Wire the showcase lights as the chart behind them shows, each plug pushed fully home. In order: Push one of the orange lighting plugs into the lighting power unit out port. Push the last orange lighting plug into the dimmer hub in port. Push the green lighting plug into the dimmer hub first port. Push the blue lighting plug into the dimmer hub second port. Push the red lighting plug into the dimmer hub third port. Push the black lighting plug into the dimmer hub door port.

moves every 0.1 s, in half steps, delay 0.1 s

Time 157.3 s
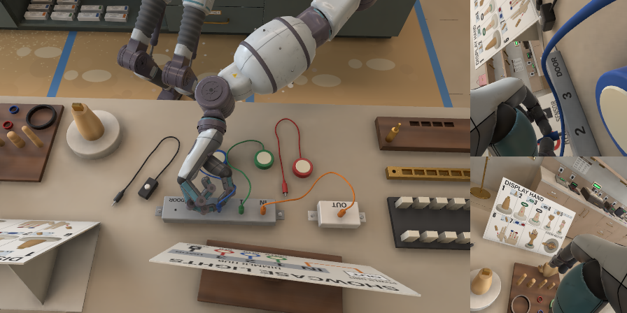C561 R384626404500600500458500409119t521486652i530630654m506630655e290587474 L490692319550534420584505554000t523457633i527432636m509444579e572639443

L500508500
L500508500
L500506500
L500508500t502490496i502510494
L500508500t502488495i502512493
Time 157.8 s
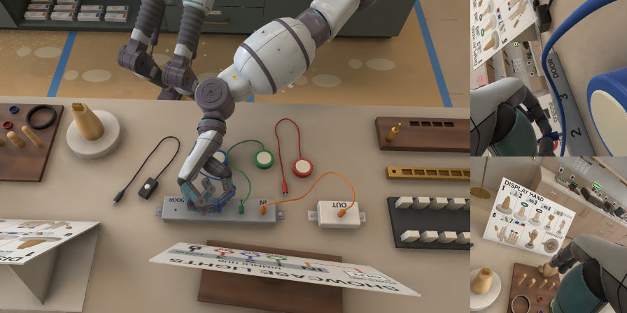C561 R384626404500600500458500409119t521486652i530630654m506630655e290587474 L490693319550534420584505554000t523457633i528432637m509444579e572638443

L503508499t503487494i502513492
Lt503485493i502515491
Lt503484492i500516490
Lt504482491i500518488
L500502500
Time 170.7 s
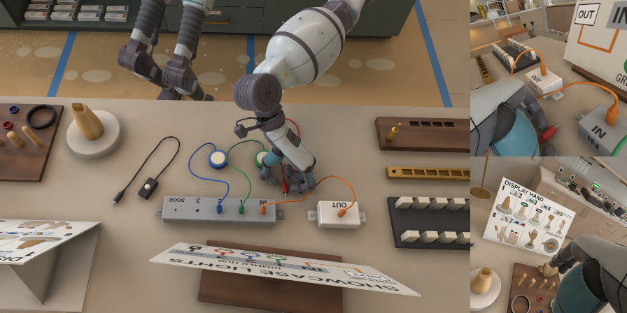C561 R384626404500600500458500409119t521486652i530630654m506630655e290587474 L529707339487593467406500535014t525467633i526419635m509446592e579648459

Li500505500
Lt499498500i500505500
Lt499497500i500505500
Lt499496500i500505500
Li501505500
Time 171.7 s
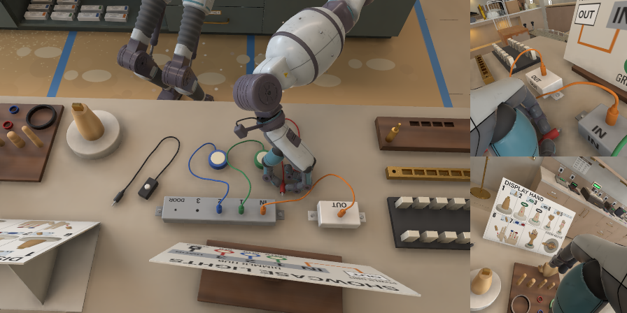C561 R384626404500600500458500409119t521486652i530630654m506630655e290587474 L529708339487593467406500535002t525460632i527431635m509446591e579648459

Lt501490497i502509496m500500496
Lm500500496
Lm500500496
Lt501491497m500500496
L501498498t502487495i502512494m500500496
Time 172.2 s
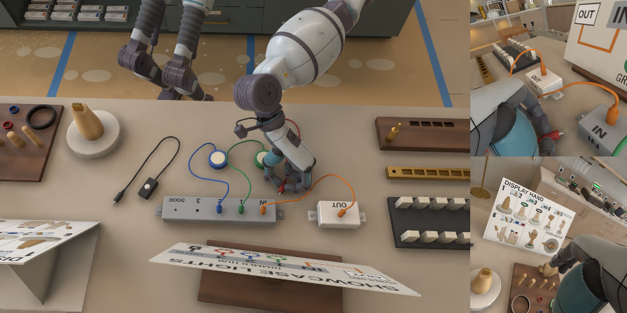C561 R384626404500600500458500409119t521486652i530630654m506630655e290587474 L529708339487593467406500535000t524458632i528432635m509446585e579648459

L501488498t502485494i502514492m500500496
L497472498501504498500m500499497
L492454498502510497500t502489495i499511494m500499497
L484440495503522490500t502493497i500507496m500499498
L475430490507536483500m500499498
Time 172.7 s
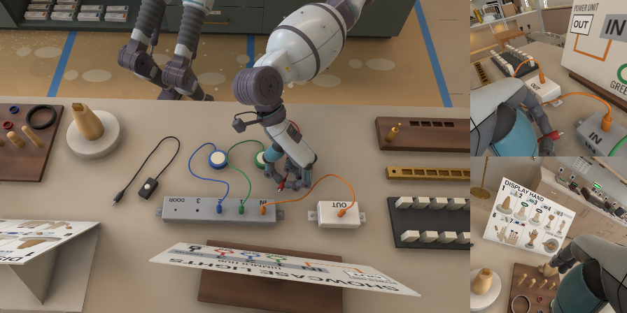C561 R384626404500600500458500409119t521486652i530630654m506630655e290587474 L528700339488594468408502540000t524458633i528432635m509445579e579649459

L469424487508546479500i501507496m500499499
L462428485508552474500m500499500
L460438486507552472500t502492497i501508496
L456444484505552471500t502490496i502510495
L453452482504552470500t502489495i502511494
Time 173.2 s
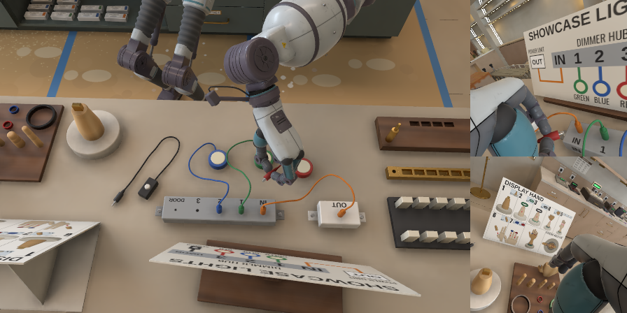C561 R384626404500600500458500409119t521486652i530630654m506630655e290587474 L519682336498598479437516576000t524458633i527432636m509444578e578646457

L451458481502552469500t503487494i503513493
L448464482501550466500t503485493i503514492
L447472483499550462500t503484492i501516490
L445480482497550461500t503483491
L446486481497548461500t503485493i503514491
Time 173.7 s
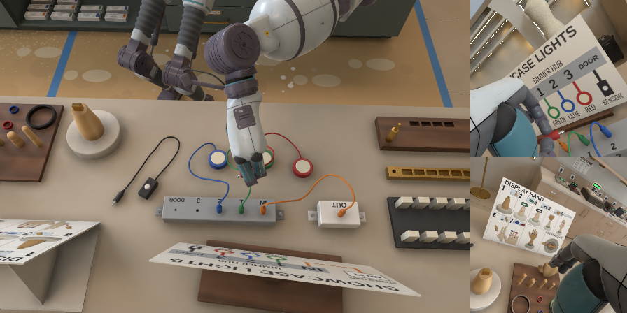C561 R384626404500600500458500409119t521486652i530630654m506630655e290587474 L506672331520595476487527595000t524458633i527433636m509444578e575641450

L446492481495546460500t503484492i503515490
L448500482493546459500
L449508484493544457500
L449516484489542455500
L451522485489542455500
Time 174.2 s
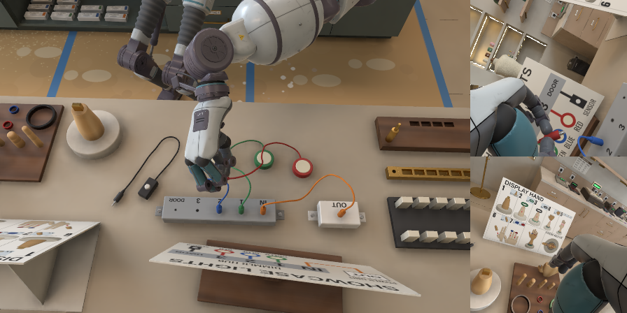C561 R384626404500600500458500409119t521486652i530630654m506630655e290587474 L493671325542580458538527589000t524458633i529433636m509444578e572635443

L454530487487540454500
L456536488486538453500
L460544489483536453500
Re500500500 L467544490484534456500e488506484
L476542493487526462500e493508489
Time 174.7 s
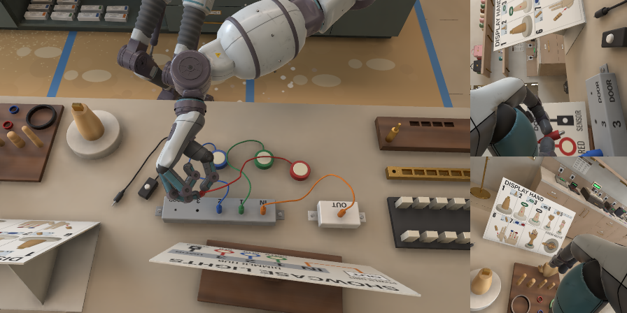C561 R384626404500600500458500409119t521486652i530630654m506630655e290587474 L481679321552551432575511565000t525458633i529433636m509444578e568632437

L486536496490518473500
L492526498491512483500i501514491
L496518500496508491500t502489495i500511494m500500499
Lt502493497i499507496
hold
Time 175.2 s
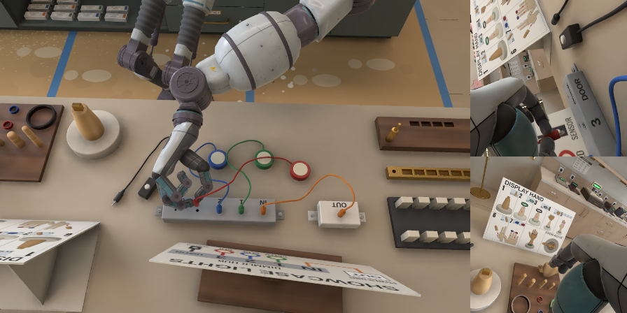C561 R384626404500600500458500409119t521486652i530630654m506630655e290587474 L478686319551536422584500554000t524458633i527433636m509444578e566633434

hold
Lm500500501
hold
hold
L499512502496500495500
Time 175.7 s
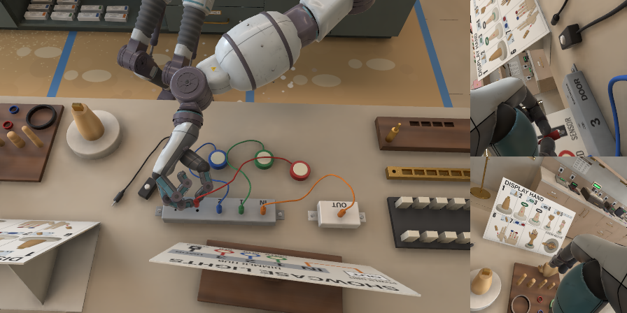C561 R384626404500600500458500409119t521486652i530630654m506630655e290587474 L478686319551536422584500554000t525458633i527433636m509444578e566633434

L497524501492500493500
L497528501494500494500t502491496i502508495
L497526501496500495500
L497518501t502492497i502507496
L499510502i501507496
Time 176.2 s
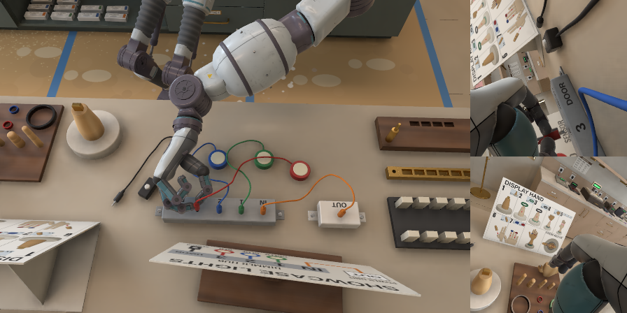C561 R384626404500600500458500409119t521486652i530630654m506630655e290587474 L478691320552530420584499554000t525458633i528433636m509444578e565633432

L500506500t501492496
L500506500
L500506500
L500508500
L500510500t502491496i501508495
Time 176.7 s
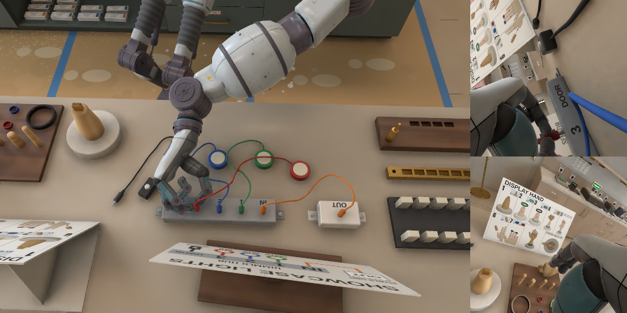C561 R384626404500600500458500409119t521486652i530630654m506630655e290587474 L477693320552530420584499554000t525458633i528432636m509444578e564633431

L500510500t503490495i502509494
Lt503488494i502511493
Lt503486493i503512492
Lt503485492i503514491
Lt504483492i503516490
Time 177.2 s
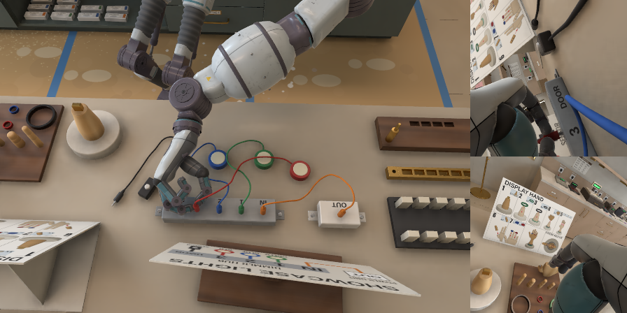C561 R384626404500600500458500409119t521486652i530630654m506630655e290587474 L477693320552530420584499554000t525457633i530432636m509444578e564633431

Lt503484492
hold
hold
L500506500499500502500
L502506501495500504500
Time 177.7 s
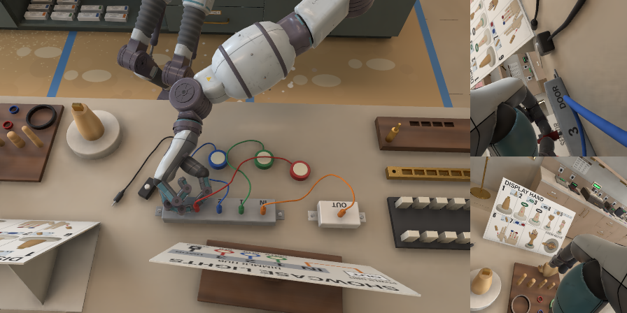C561 R384626404500600500458500409119t521486652i530630654m506630655e290587474 L477694320552530420584499554000t524457633i527432636m509444578e564633431

L502508501
L501510498
L501514498
L501516498
L501516498
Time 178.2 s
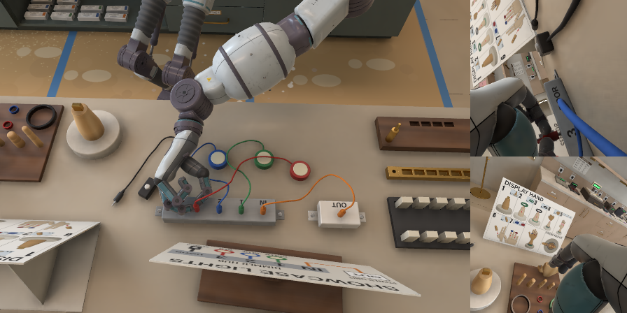C561 R384626404500600500458500409119t521486652i530630654m506630655e290587474 L477694320551529419584502554000t523457633i527432636m509444578e564634431

L502518497
hold
hold
hold
hold
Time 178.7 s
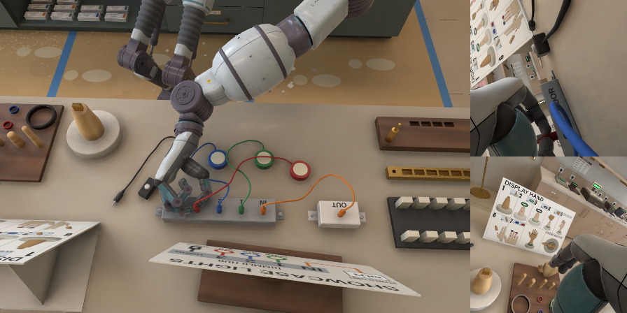C561 R384626404500600500458500409119t521486652i530630654m506630655e290587474 L477695320551529419584501554000t523457633i527432636m509444578e563634430

L501506498t504488494i502512492
L501502498t502496498i501504498
Lt500501500i500499500
L500500500
Lt500501500i500499500
Lt500501500i500499500
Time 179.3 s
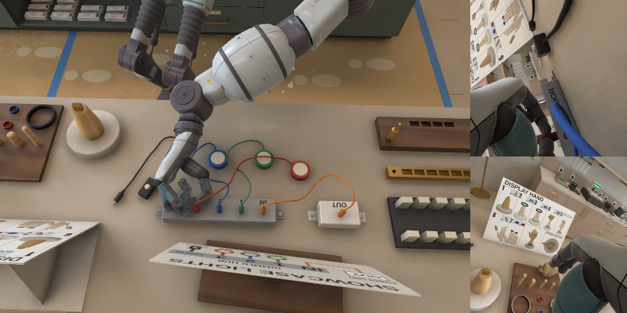C561 R384626404500600500458500409119t521486652i530630654m506630655e290587474 L477695320551529419584501554001t523459633i527431636m509444578e563634430

L501494498t500503500i500497500
L501490498t500507500i499491499m500501504
L500488500t501510502i499488499m500502509
L500490500t501506500i499491499m500502509
L500494500t501501500i499496500m500500508
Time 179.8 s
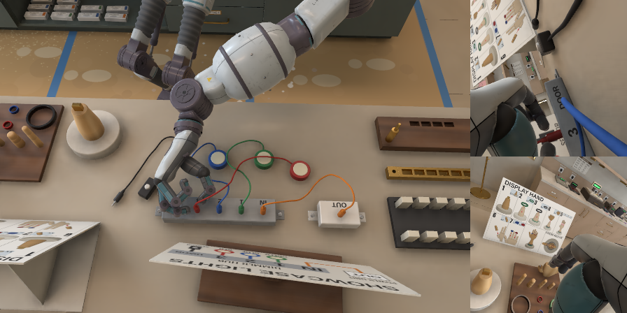C561 R384626404500600500458500409119t521486652i530630654m506630655e290587474 L477693320551529419584501554013t523467634i526420635m509446585e564634431

Lt500498499m500500506
Lt500497500
hold
L498500503t501502500i500498500
L488496521502500501500t500506500i499494500
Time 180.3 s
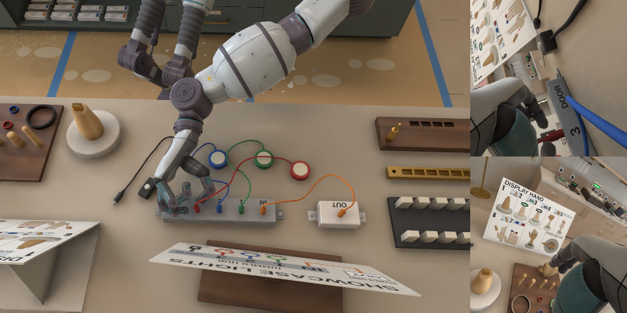C561 R384626404500600500458500409119t521486652i530630654m506630655e290587474 L477693320552529419584501554012t524465633i526418635m509446592e564633431

L475492539505500503500t500508501i499493500
L468484548522500515500t500506500
L467478550539498529500t500503500
L468474539538490543500
L471478527530480552500
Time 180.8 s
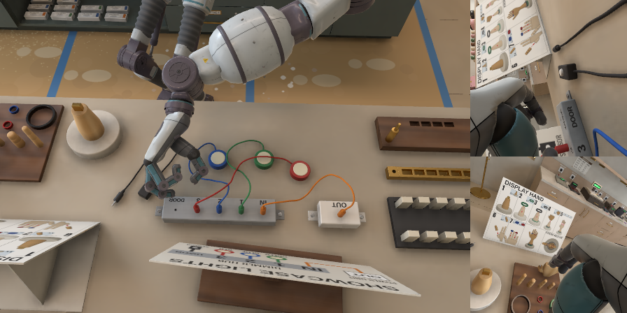C561 R384626404500600500458500409119t521486652i530630654m506630655e290587474 L470690331547551428583503556024t524473633i525411636m509446592e566633434

L466486515526472554500
Re501500498 L461490508525470553500e486490480
L456494505523468552500
L451500504521468551500
L448500502520466549500
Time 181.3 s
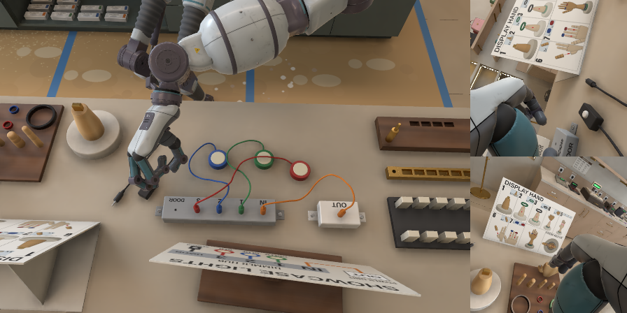C561 R384626404500600500458500409119t521486652i530630654m506630655e290587474 L459689336528584454557523578024t524473633i525411636m509446592e563630431

L446504501521466547500
L443506499520464546500
L443510499520462546500
L442514501520462546500
L443516499519460543500
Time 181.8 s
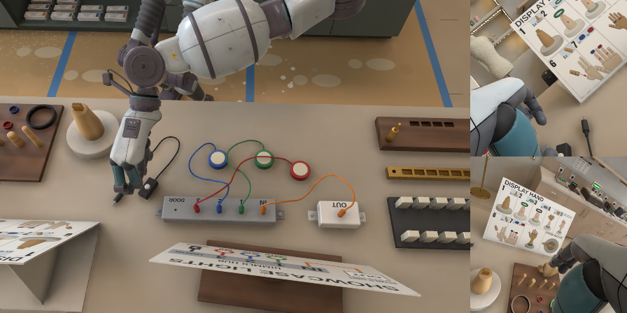C561 R384626404500600500458500409119t521486652i530630654m506630655e290587474 L443691337499597477516523596024t524473633i525411636m509446592e555625421

L445518499520458541500e464504463
L449524501518460540500e470510469
L462528501515464534500
L477526500513472526500
L487526502509482517500
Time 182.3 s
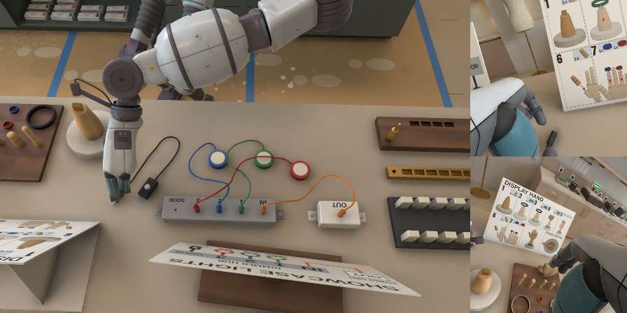C561 R384626404500600500458500409119t521486652i530630654m506630655e290587474 L429697338471595488475504597024t524473633i525411636m509446592e545625412

L494520499504490509500
L498512499
L500504500499498502500
hold
hold
